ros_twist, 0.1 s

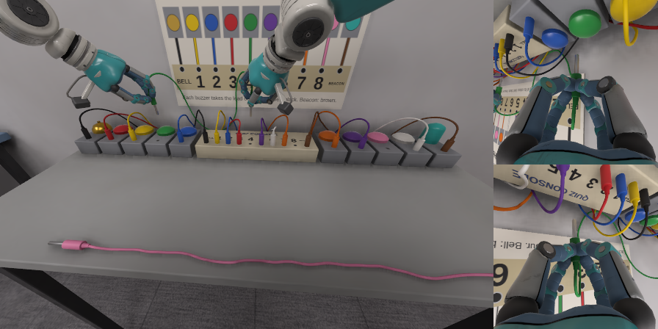R 626 -16 157, 63 31 -71, 16 84 51, 6, tips 0 -5 121, 5 0 120, 0 14 121, -15 0 121. L 647 262 156, 53 -46 -71, 5 86 -52, 6, tips 0 5 120, 5 0 120, 0 -14 120, -15 0 121. Base. Head 0 35. Camera 166 0 278, 82 0 -57, 0 -100 0

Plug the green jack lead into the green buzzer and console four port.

right_twist: {linear: {x: -0.079, y: 0.003, z: -0.097}, angular: {x: 0.00, y: 0.00, z: 0.00}}
right_gripper: {position: 0.000}
right_thumb: {thumb_x: 0.000, thumb_y: 0.000, thumb_z: 0.000}
right_index: {index_x: 0.000, index_y: 0.000, index_z: 0.000}
right_middle: {middle_x: 0.000, middle_y: 0.000, middle_z: 0.000}
right_ring: {ring_x: 0.000, ring_y: 0.000, ring_z: 0.000}
left_twist: {linear: {x: -0.078, y: 0.009, z: -0.101}, angular: {x: 0.00, y: 0.00, z: 0.00}}
left_gripper: {position: 0.000}
left_thumb: {thumb_x: 0.000, thumb_y: 0.000, thumb_z: 0.000}
left_index: {index_x: 0.000, index_y: 0.000, index_z: 0.000}
left_middle: {middle_x: 0.000, middle_y: 0.000, middle_z: 0.000}
left_ring: {ring_x: 0.000, ring_y: 0.000, ring_z: 0.000}
cmd_vel: {linear: {x: 0.000, y: 0.000}, angular: {z: 0.00}}
head: {pan: 0.00, tilt: 0.00}
